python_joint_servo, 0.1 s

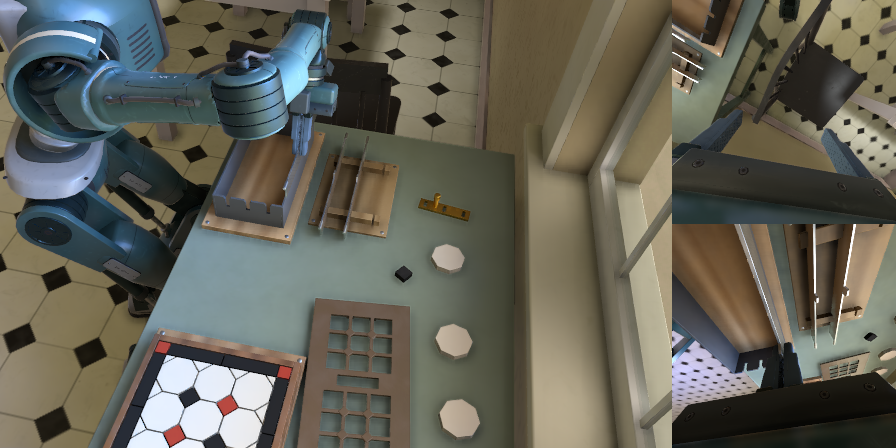R joints 109 31 -110 109 -77 98 2, 392 -176 922, -12 -36 -92, 95 -32 1, 3. L joints 117 34 -102 79 -69 98 -136, 515 195 1064, 0 0 -100, 0 100 0, 110. Torso joints 328. Base. Camera 318 -991 1658, 12 64 -76, 99 -13 4
right.servo_j([1.899, 0.546, -1.925, 1.896, -1.351, 1.708, 0.028])
right.gripper.move(0.003)
left.servo_j([2.046, 0.599, -1.774, 1.383, -1.201, 1.714, -2.370])
left.gripper.move(0.110)
torso.move(0.328)
base.move(0.000, 0.000, 0.000)

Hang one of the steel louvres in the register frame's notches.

right.servo_j([1.893, 0.537, -1.917, 1.985, -1.333, 1.697, 0.126])
right.gripper.move(0.000)
